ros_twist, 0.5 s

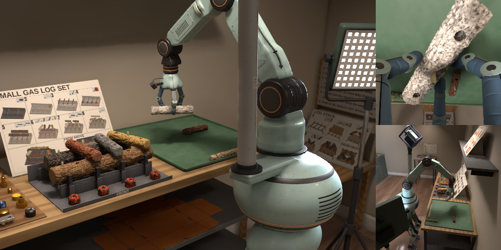R 513 19 160, 0 -6 -100, 89 -45 3, 41, tips 0 -33 147, 21 15 145, -21 15 144. Base. Camera -848 1095 636, 73 -62 -30, -64 -77 3

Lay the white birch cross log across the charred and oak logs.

twist: {linear: {x: -0.052, y: 0.273, z: 0.036}, angular: {x: 0.08, y: -0.03, z: 0.89}}
gripper: {position: 0.026}
thumb: {thumb_x: 0.000, thumb_y: 0.000, thumb_z: 0.000}
index: {index_x: 0.000, index_y: 0.000, index_z: 0.000}
middle: {middle_x: 0.000, middle_y: 0.000, middle_z: 0.000}
cmd_vel: {linear: {x: 0.000, y: 0.000}, angular: {z: 0.000}}
